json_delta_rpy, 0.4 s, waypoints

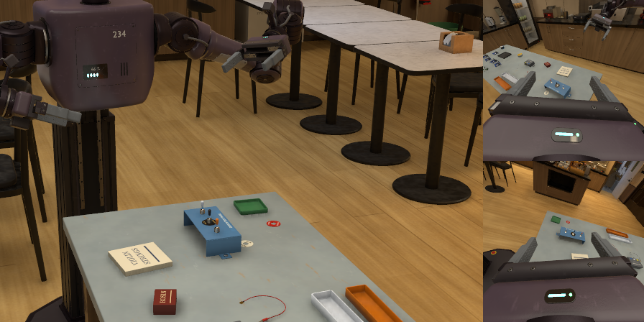R 489 -208 1097, 13 93 -35, 94 -1 34, 110. L 450 243 1164, 47 -83 -29, -88 -43 -19, 110. Camera 2121 -649 1606, -83 44 -34, 46 89 2

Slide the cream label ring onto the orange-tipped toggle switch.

{"left": {"position": {"x": 35.8, "y": -16.8, "z": -28.6}, "rotation": {"roll": -2.2, "pitch": 5.4, "yaw": 9.7}, "grip": 0.57}}
